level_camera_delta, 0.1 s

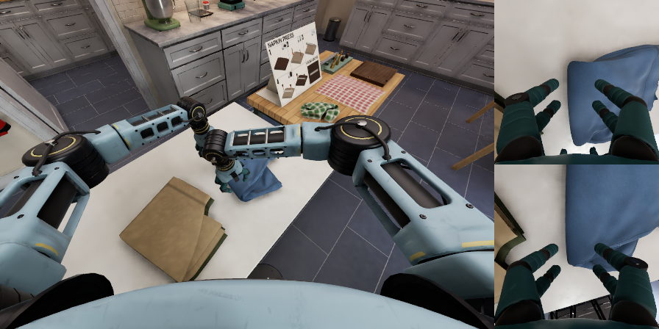R -46 538 307, 14 99 10, 80 -17 58, 51, tips 18 -34 131, 19 33 131, -19 33 131, -19 -33 131. L -139 537 454, 15 98 9, 86 -17 49, 50, tips 18 33 131, 19 -33 131, -19 -33 131, -19 33 131. Base. Head 0 54. Camera 622, 0 81 58, 100 0 0

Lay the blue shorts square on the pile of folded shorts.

R499518501500500500501t500500500m500500500r500500500 L501519500500499500501t500500500i500500500m500500500r500500500 B500500500 E499500
